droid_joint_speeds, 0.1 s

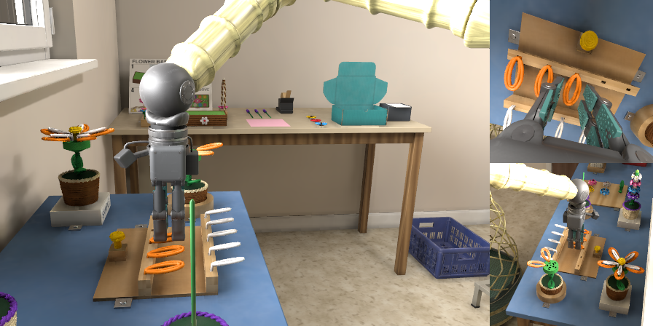R joints 109 32 53 106 100 60 52, 718 -102 65, 1 1 -100, 24 -97 -1, 38. Torso joints 628. Camera 516 585 377, 10 -96 -27, -99 -11 2

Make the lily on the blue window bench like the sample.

[-0.03, -0.01, -0.02, -0.02, -0.03, -0.04, 0.00, 0.66, 0.001]
